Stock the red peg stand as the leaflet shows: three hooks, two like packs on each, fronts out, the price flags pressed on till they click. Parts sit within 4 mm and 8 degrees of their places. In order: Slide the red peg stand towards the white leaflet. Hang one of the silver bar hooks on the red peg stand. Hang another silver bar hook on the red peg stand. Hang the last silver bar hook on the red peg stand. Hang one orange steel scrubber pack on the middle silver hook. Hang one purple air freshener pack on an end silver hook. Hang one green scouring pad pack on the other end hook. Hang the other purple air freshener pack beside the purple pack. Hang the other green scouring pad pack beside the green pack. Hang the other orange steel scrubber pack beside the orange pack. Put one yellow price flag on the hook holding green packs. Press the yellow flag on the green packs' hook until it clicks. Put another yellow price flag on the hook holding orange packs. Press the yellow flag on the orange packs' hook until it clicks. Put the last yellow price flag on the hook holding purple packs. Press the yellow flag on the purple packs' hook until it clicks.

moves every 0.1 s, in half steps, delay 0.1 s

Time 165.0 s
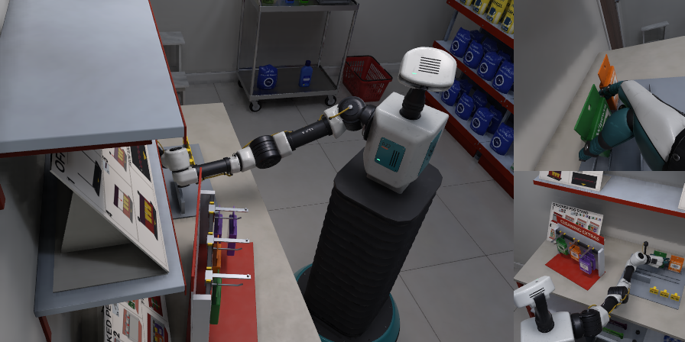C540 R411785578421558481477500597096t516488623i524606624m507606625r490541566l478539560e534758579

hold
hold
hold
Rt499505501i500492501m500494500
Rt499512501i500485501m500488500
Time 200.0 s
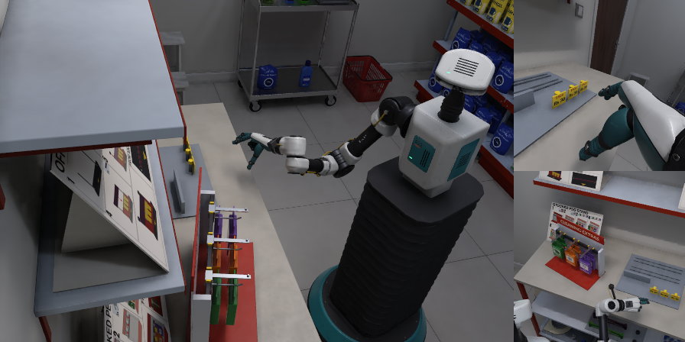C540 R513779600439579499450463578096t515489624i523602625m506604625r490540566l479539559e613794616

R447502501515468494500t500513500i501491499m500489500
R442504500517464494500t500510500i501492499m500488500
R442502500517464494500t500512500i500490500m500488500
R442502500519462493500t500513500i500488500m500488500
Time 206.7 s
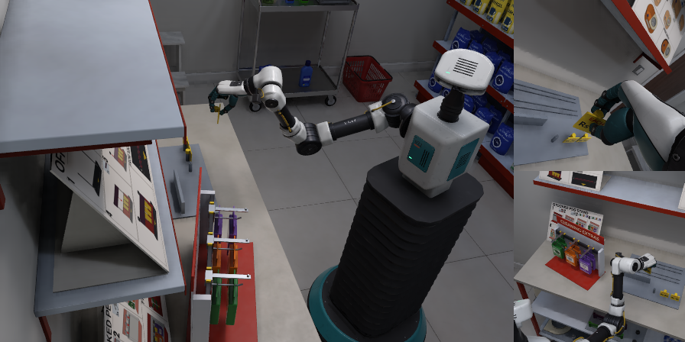C540 R488728596463593508409463515015t514529624i524560625m506558625r490543556l478542551e573757602

B500500503
B501501511
B501502522
B502503535
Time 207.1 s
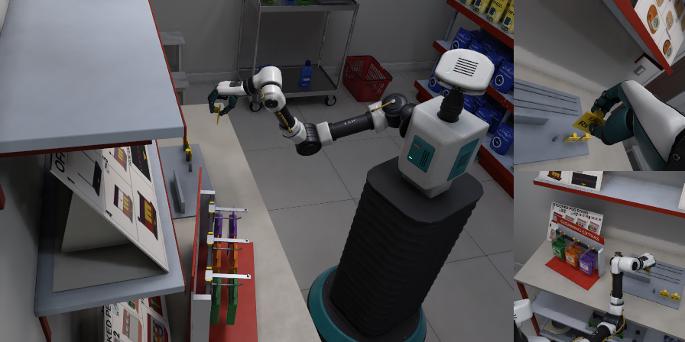C540 R488728593464593508408463514015t515529624i524560625m506558625r490543556l478542551e572756600

B502503547
B503504557
Ri498493498m500497499 B503505565
B504506572
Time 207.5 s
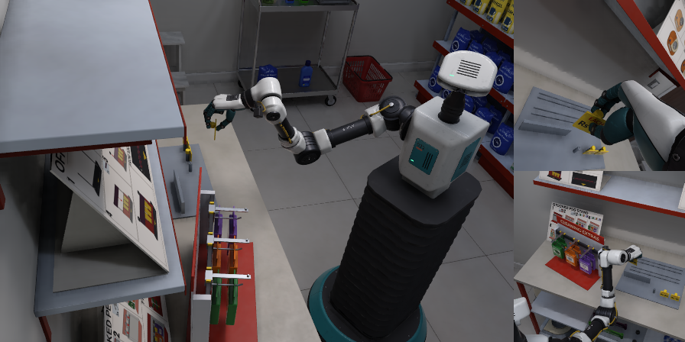C540 R486728567463593503407463502015t515529624i524560625m506558625r490543556l478542551e569756585

B504506578
B504506581
B504506582
B504506580
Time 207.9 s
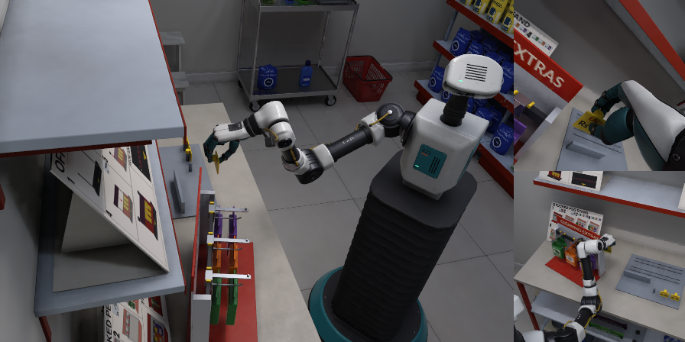C540 R491728523463593495409463482015t515529624i524560626m506558625r490543556l478542551e569756558

B504506576
B504506572
R504496501498500500500 B503505565
B502504556
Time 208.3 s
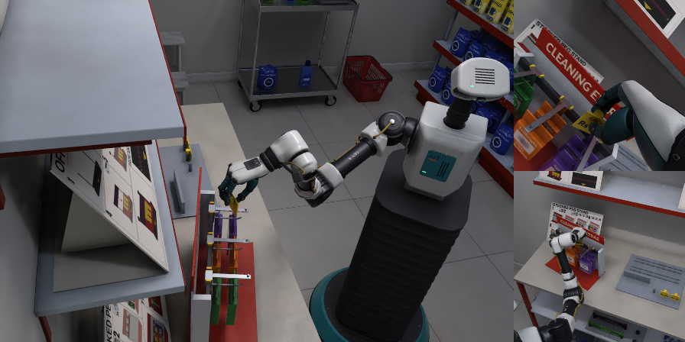C540 R506728480465593487415463462015t515529624i524560626m506558625r490543556l478542551e574756531

B502503546
B502502533
B501502522
R500496502
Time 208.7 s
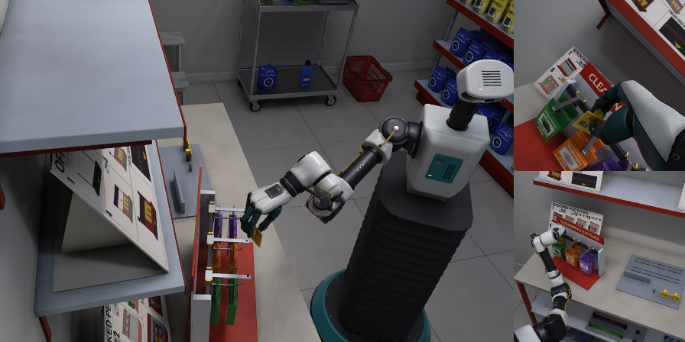C540 R521728456467593482421463451015t516529624i524560626m506558625r490543556l478542551e580756516

hold
hold
hold
hold
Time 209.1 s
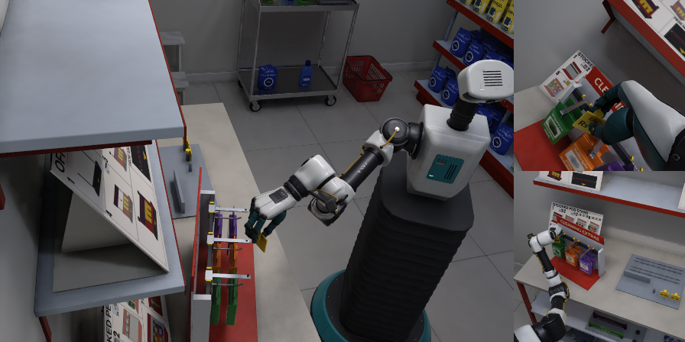C540 R522728453468593481422463450015t516529624i524560626m506558625r490543556l478542551e581756514

hold
R504502493500510500500
R504510484498520500500
R504520474498530499500
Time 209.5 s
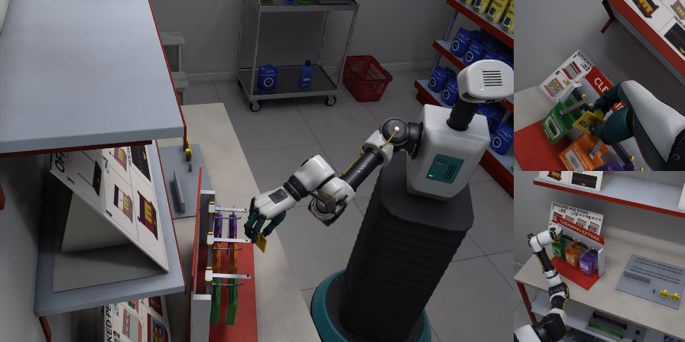C540 R522728453468593482422463450015t516529624i524560626m506558625r490543556l478542551e582756514

R502526468498538499500
R506528466498542499500
R506528467498540500500
R504526468498540500500
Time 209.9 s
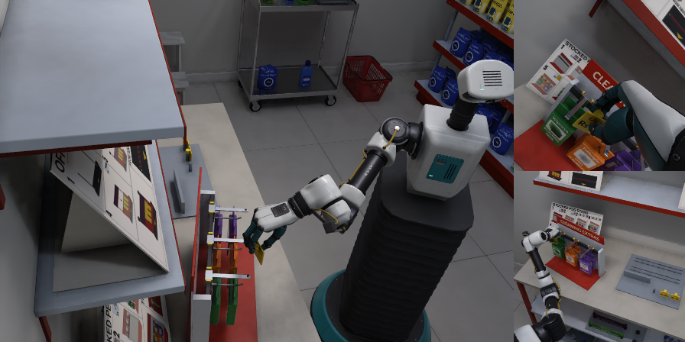C540 R522734447465593489411463472015t516529624i524560626m506558625r490543556l478542551e591755505

R503526470498540500500t501512497m500497499
R504522474498536500500
R503518479499528502500
R500510485499520502500
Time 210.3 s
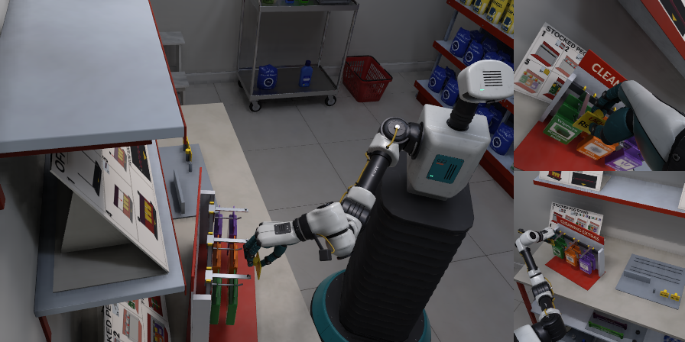C540 R522740441464593497407463497015t515530624i524560626m507559625r490543556l478542551e598751498

R499506490498514500500
R501500496498508500500
hold
hold
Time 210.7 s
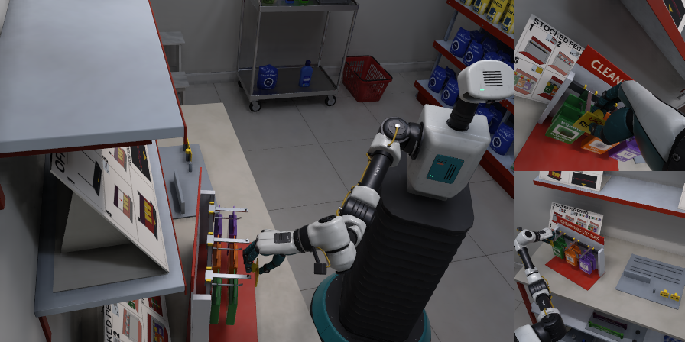C540 R522742438463593500408463508015t515530624i524560626m507559625r490543556l478542551e599746496

hold
R496504501502498500500
R491512498504496499500
R489512497506496499500
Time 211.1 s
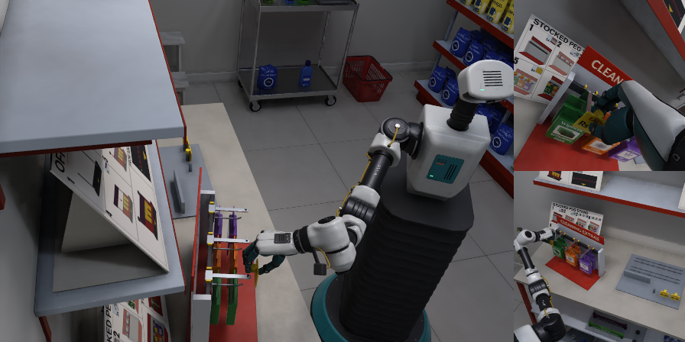C540 R521743438463593501407463507015t515530624i524560626m507559625r490543556l478542551e599747496

R491508498
R496506499502498501500
R500508502
R502508501
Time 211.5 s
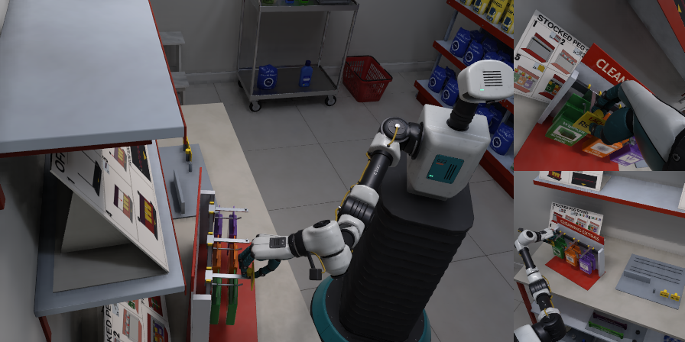C540 R519745437463593502407463504015t515530624i524560626m507559625r490543556l478542551e598746496

R502504501
R502502501
R501502504
hold
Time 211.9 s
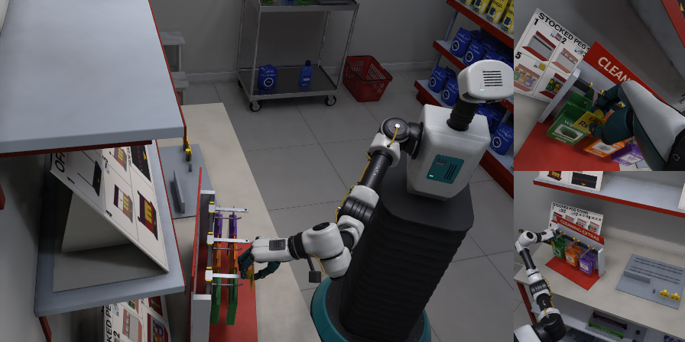C540 R519747437463593503407463504015t515530624i524560626m507559625r490543556l478542551e598747496

hold
hold
R500498502t501506499i499496499m500499500
Rt499500500i500499500m500499500
Rt500498500i500502500m500502500
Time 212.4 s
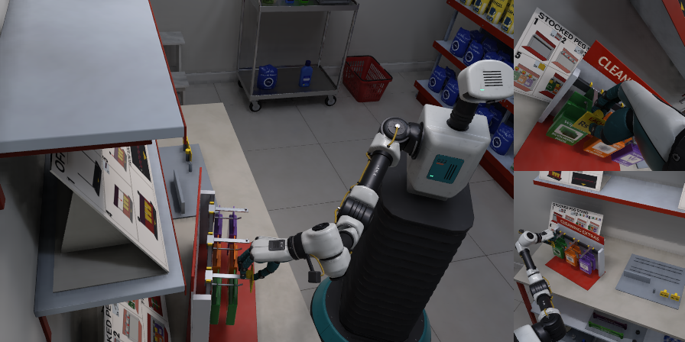C540 R519748437463593502407462504016t515529625i524560626m507559625r490543556l478542551e598748497

Rt500497500i500505500m500504500
Rt501491500i501513500m500514500r500499502l500499501
R501494504i500515500m500513500r500500504l500500503
R503482503t500496500i500509500r500499503l500499504
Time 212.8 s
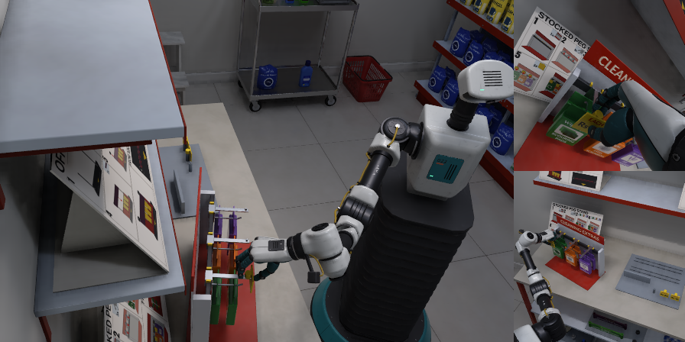C540 R519748438463593502407463504031t515522625i524569626m507568625r490542557l478541552e598748497

R507468502i499502500m500502500r500498506l501497504
R520466505499500494500i500498500r500498505l501498505
R533472508499500490500i500498500r500499505
R535482508499500488500r500500502
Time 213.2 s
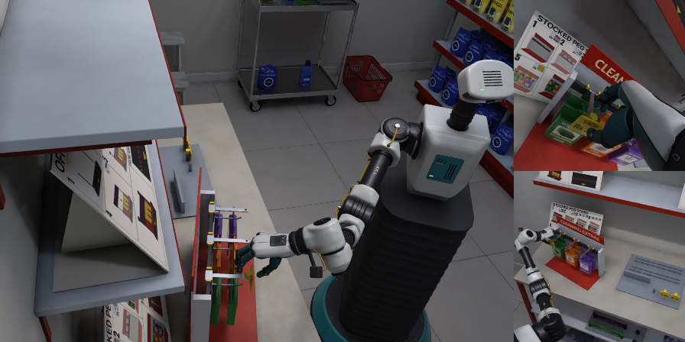C540 R521744438465594502406465505038t515520625i524574626m507573625r490540564l479539558e598746496

R529488507499500490500r500500502l500500501
hold
R509496504
hold
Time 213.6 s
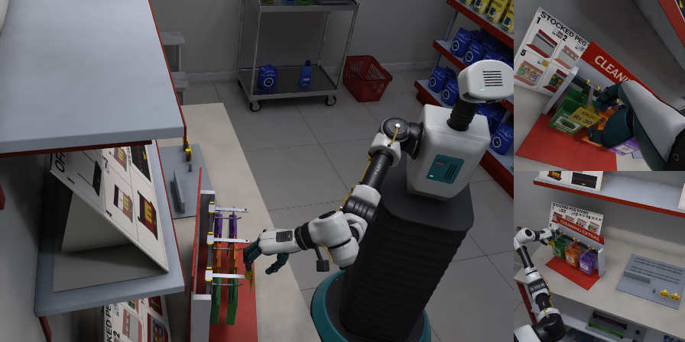C540 R525742439470595502405470505037t515520625i524573626m507573625r490540566l478539559e599745495

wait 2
R502500501
R500506500499500502500
R500512502
R500514502
R502518501
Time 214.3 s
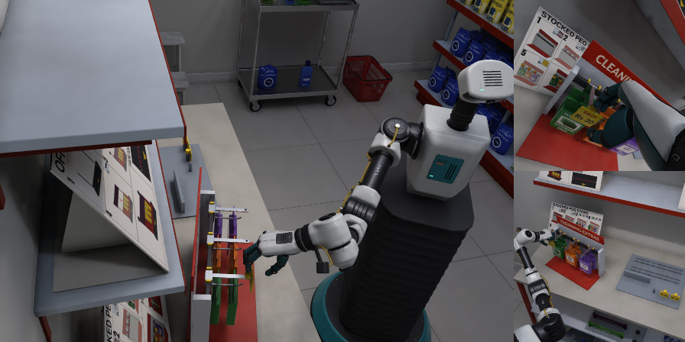C540 R525744439469595501405469505037t515520625i524573626m507573625r490540566l478539559e600747496

R502524501
R502532501
R500536500
R498534500i499498500
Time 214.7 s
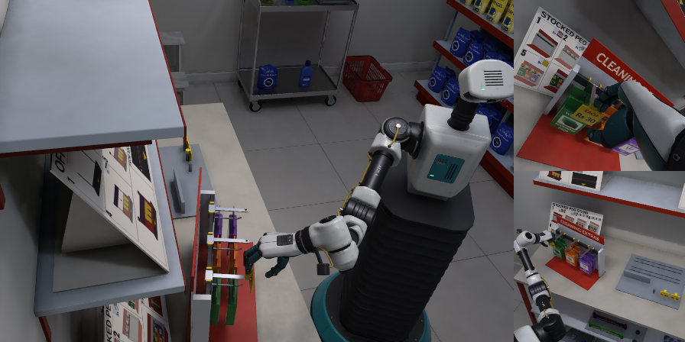C540 R525746439467595500406468505038t515520625i524575625m507573625r490540566l478539559e600749497

R498532500i499497500
R496520501
R496508501i499495500
R498496500i499495500
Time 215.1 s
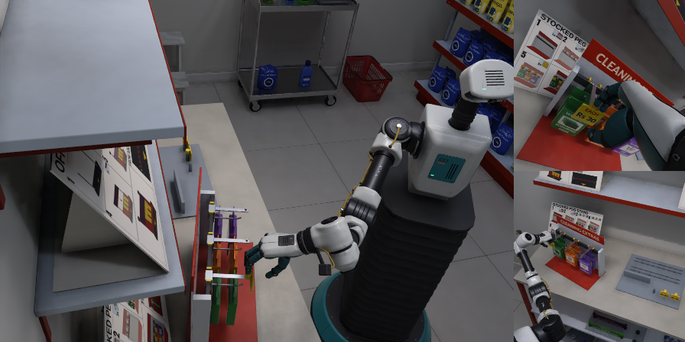C540 R525746439466594499406466505039t515520625i524576625m507573625r490540566l478539559e600750497

R500486502i499496500
R503478503i499497500
R507474502501500496500
Ri500501501
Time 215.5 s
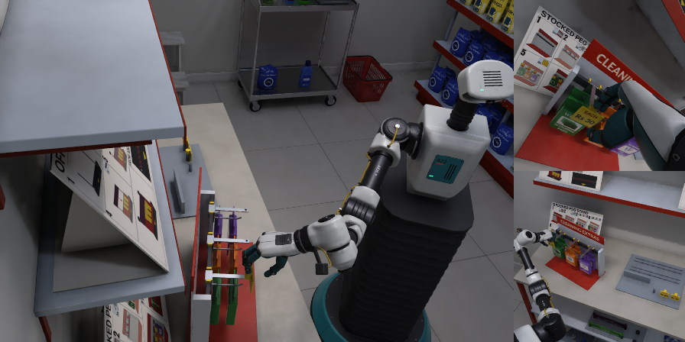C540 R524744439469595501405469505036t515520625i523571625m507573625r490540566l478539559e599747496

R507488502i501502501
Ri501502500
hold
hold
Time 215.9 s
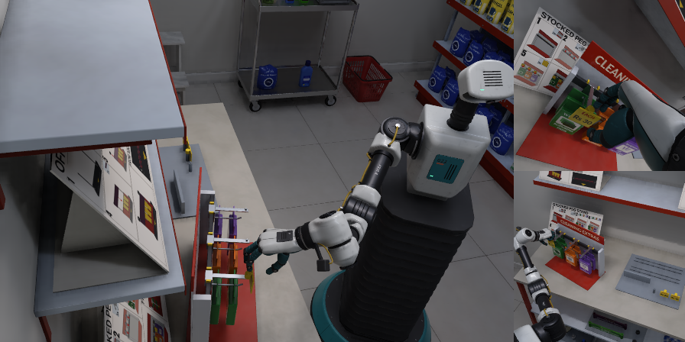C540 R525742439470595501405470505037t515520625i524572626m507573625r490540566l478539559e599745495

R502476501
R507458502500496502500
R517456502500484502500
R527474501500472502500
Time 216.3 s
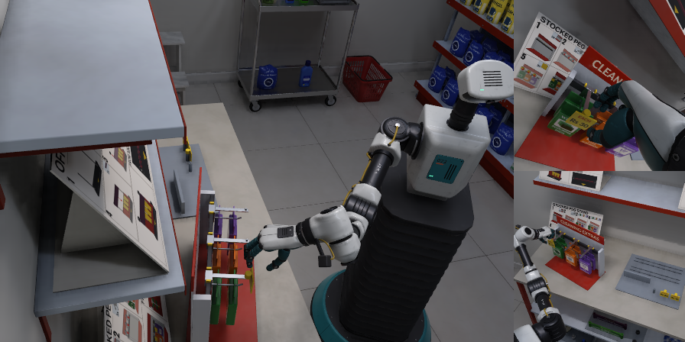C540 R525737439470595501405470503037t515520625i524572625m507573625r490540566l478539559e599743494

R532484502499466502500
R532488502499466502500
R530490503500466502500
R530494503502468501500
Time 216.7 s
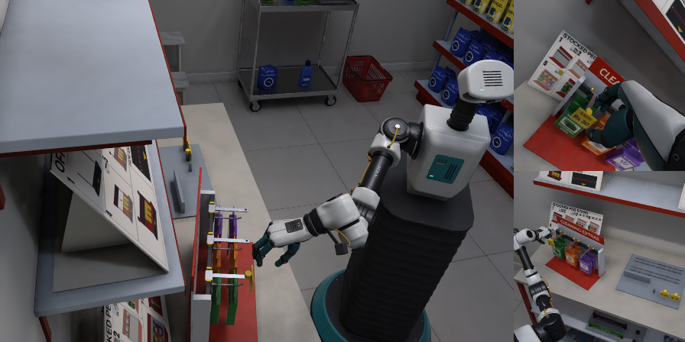C540 R530735439469595495406468484037t515520625i524572625m507573625r490540566l478539559e600749496

R526498506503472503500
R522502507503476503500
R516500506501484504500
R511500503500488502500
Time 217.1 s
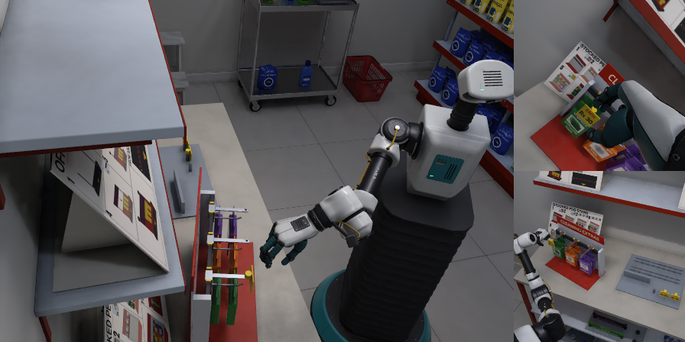C540 R535735439468594490413467464037t515520625i524572625m507573625r490540566l478539559e600755499

hold
hold
hold
R503496503 B499499497
B495496488
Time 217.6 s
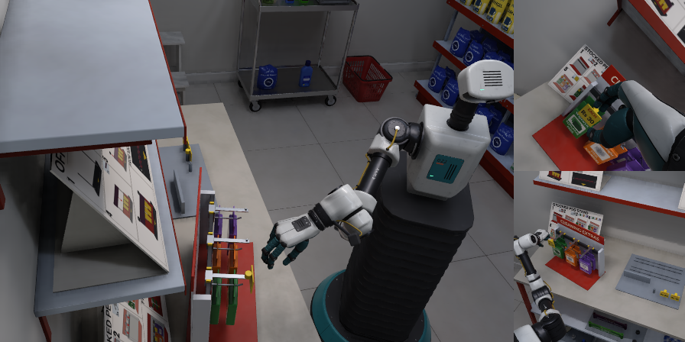C540 R536735439468594489414467461037t515520625i524572625m507573625r490540566l478539559e600757500

B489492475
B483488462
B478485449
B473482439
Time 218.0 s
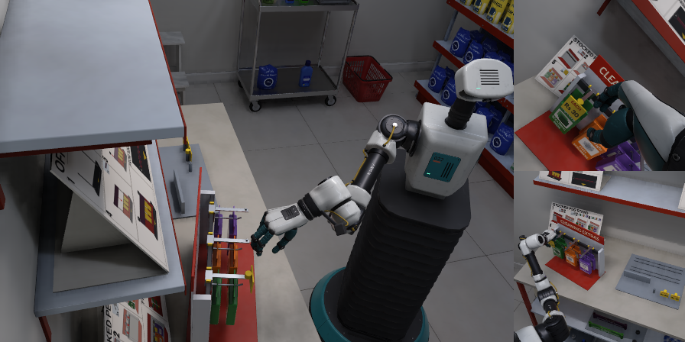C540 R527736453468594491412467467037t515520625i524572625m507573625r490540566l478539559e594757511

B469480431
B467478425
B466477421
B466477421
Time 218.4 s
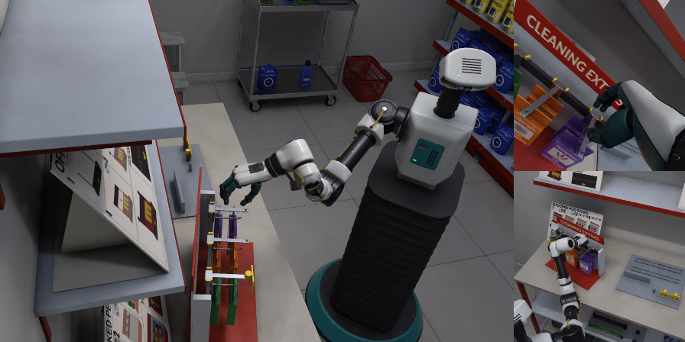C540 R504736499467594497407467484037t515520625i524572625m507573625r490540566l478539559e581757542

B466478423
B467479426
B470480433
B475483442
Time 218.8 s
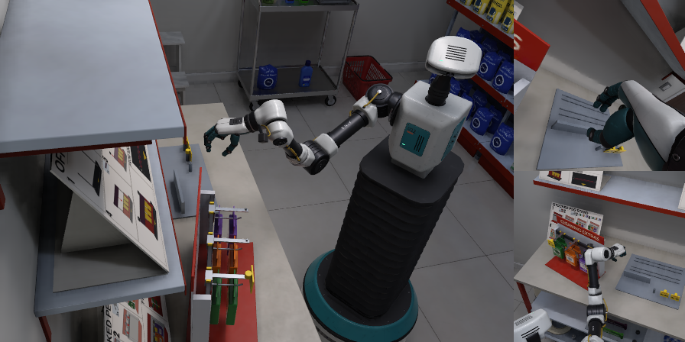C540 R490736555467594504406467505037t515520625i524572625m507573625r490540566l478539559e575757580

B480486453
B485490466
B491493480
hold
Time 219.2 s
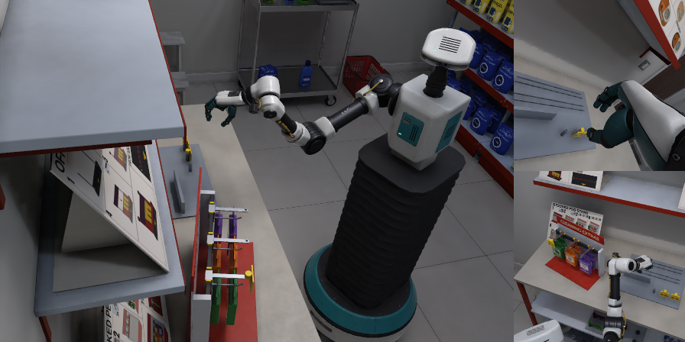C540 R488735593468594509408467518037t515520625i524572625m507573625r490540566l478539559e575757604

hold
hold
hold
hold
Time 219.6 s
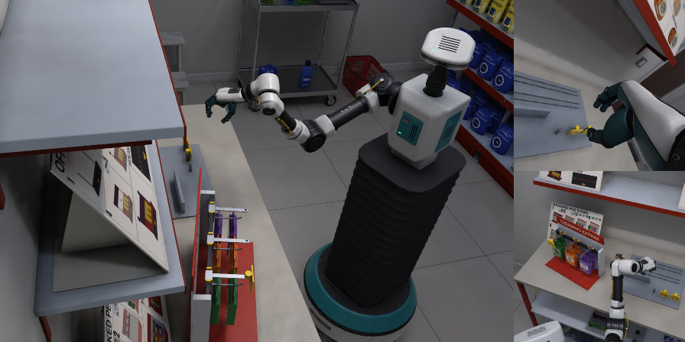C540 R488736595468594510408467520037t515520625i524572625m507573625r490540566l478539559e575757607

R493516512500494502500
R478540520499488502500
R464568530499480504500
R456580538499476504500
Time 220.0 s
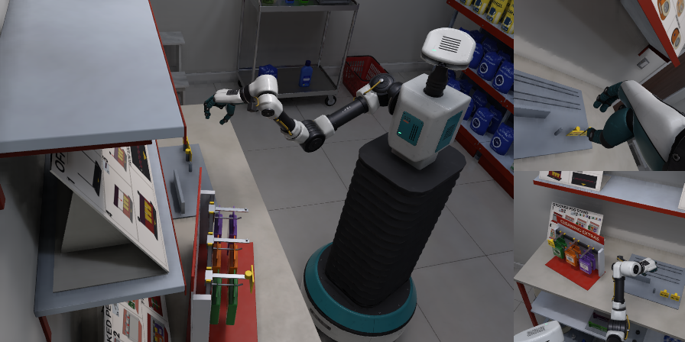C540 R486739597467594509407466516037t515520625i524572625m507573625r490540566l478539559e575759611

R453592543500474506500
R454592545498474507500
R458592544498474507500
R458588544498474507500
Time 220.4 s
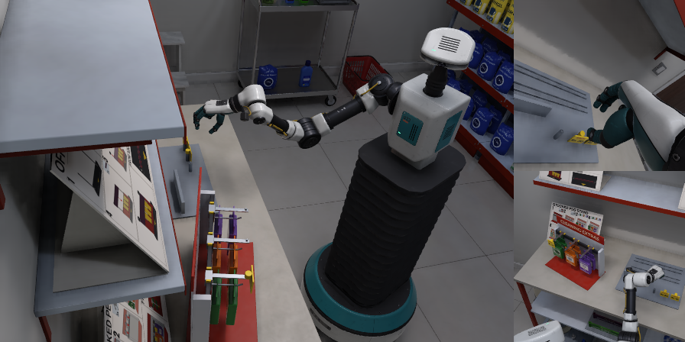C540 R476757605463593502407463501037t515520625i524572625m507573625r490540566l478539559e576768629

R459590543498472507500
R461586543498474507500
R469576539498478507500
R473562534498482507500
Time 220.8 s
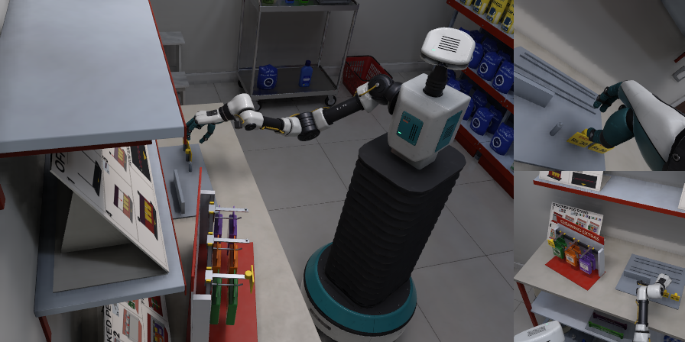C540 R467775613460591494410459484037t515520625i524572625m507573625r490540566l478539559e578772645

R484546525497486505500
R490530517497490503500
R496512509499496502500
hold
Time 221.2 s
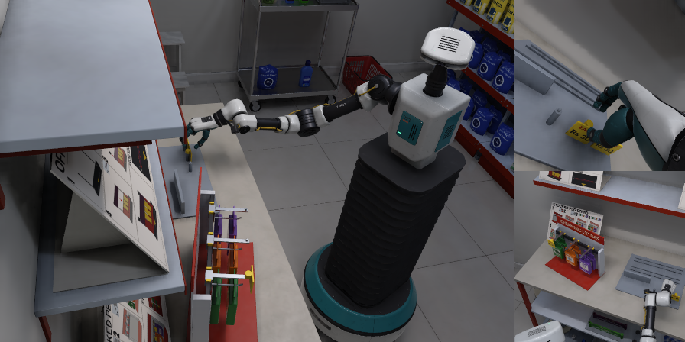C540 R463786618458590488413457476037t515520625i524572625m507573625r490540566l478539559e579772651

hold
hold
R503516497499500504500
R501534498498500509500
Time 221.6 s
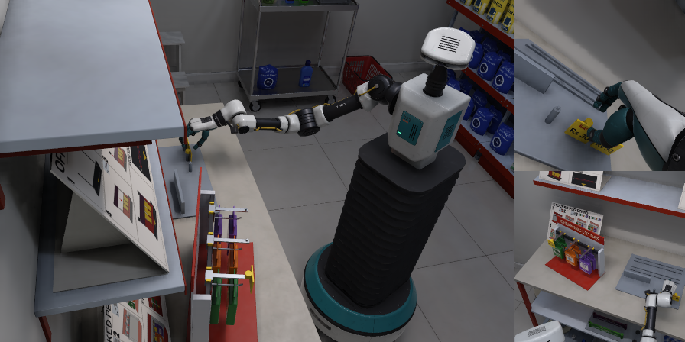C540 R462787619458590488414456476037t515520625i524572625m507573625r490540566l478539559e579772652

R500542498498500509500
R498530499
R500516498
hold
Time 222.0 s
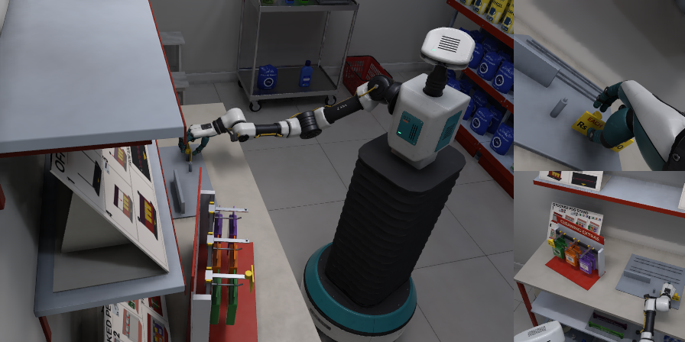C540 R461794619454588487416452476037t515520625i524572625m507573625r490540566l478539559e581774651

hold
R504496501
hold
Rt500506500i500495500m500495500
hold
Rt500506500i500495500m500495500
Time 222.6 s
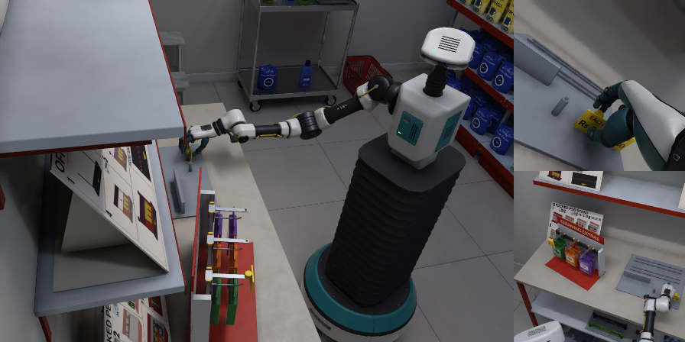C540 R461795619454588487416452476032t515523625i524570625m507570625r490540566l478539559e581774650

Rt500505500i500495500m500495500
Rt500505500i500495500m500495500
Rt500505500i500495500m500495500
Rt500500499i500495500m500495500
